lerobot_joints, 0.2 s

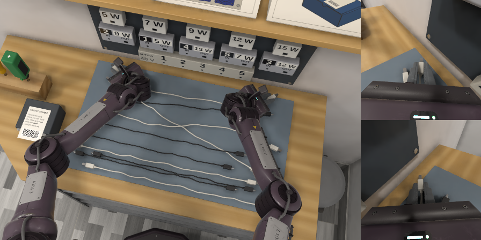R joints 59 16 -74 43 -16 -69 -65, 740 -271 21, 53 -63 -57, -77 -64 -1, 13. L joints 57 23 -70 55 -16 -74 -68, 726 288 42, 53 63 -57, 77 -64 1, 13. Torso joints 720. Base. Camera 149 -68 1202, 35 7 -93, 21 -98 0
{"right_j1.pos": 59.0, "right_j2.pos": 15.5, "right_j3.pos": -74.1, "right_j4.pos": 43.3, "right_j5.pos": -15.7, "right_j6.pos": -69.3, "right_j7.pos": -65.4, "right_grip.pos": 12, "left_j1.pos": 56.6, "left_j2.pos": 22.6, "left_j3.pos": -69.7, "left_j4.pos": 54.9, "left_j5.pos": -15.7, "left_j6.pos": -73.9, "left_j7.pos": -68.2, "left_grip.pos": 12, "t1.pos": 720.2, "forward.pos": 0.0, "left.pos": 0.0, "turn_left.pos": 0.0}

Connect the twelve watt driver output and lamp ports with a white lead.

{"right_j1.pos": 57.4, "right_j2.pos": 20.7, "right_j3.pos": -71.1, "right_j4.pos": 52.8, "right_j5.pos": -17.8, "right_j6.pos": -71.0, "right_j7.pos": -63.8, "right_grip.pos": 0, "left_j1.pos": 54.8, "left_j2.pos": 26.0, "left_j3.pos": -67.4, "left_j4.pos": 61.3, "left_j5.pos": -16.6, "left_j6.pos": -74.3, "left_j7.pos": -67.2, "left_grip.pos": 0, "t1.pos": 720.1, "forward.pos": 0.0, "left.pos": 0.2, "turn_left.pos": 0.0}
